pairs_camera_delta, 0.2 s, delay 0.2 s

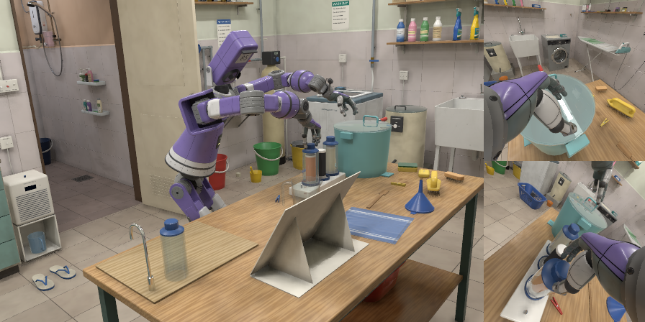R 317 -75 2021, 6 96 27, 69 -23 68, 56, tips 15 11 124, 24 82 125, 6 82 125, -10 40 66. L 542 -242 2199, 39 90 -22, -80 21 -56, 63, tips 15 -8 124, 24 -86 125, 6 -86 125, -10 -40 66. Base. Camera 742, -5 -96 -28

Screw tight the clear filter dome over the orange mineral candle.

R: position x=+1 y=+0 z=+0 rotation rx=-1.2 ry=-27.1 rz=-7.6 grip=-11 thumb thumb_x=+0 thumb_y=+7 thumb_z=+0 index index_x=-1 index_y=-5 index_z=+0 middle middle_x=+0 middle_y=-5 middle_z=+0 ring ring_x=+0 ring_y=+0 ring_z=+0 | L: position x=+0 y=+0 z=+0 rotation rx=+0.1 ry=+0.1 rz=+0.0 grip=+1 thumb thumb_x=+0 thumb_y=+0 thumb_z=+0 index index_x=+0 index_y=+0 index_z=+0 middle middle_x=+0 middle_y=+0 middle_z=+0 ring ring_x=+0 ring_y=+0 ring_z=+0 | base forward=+0 left=+0 turn_left=+0.0
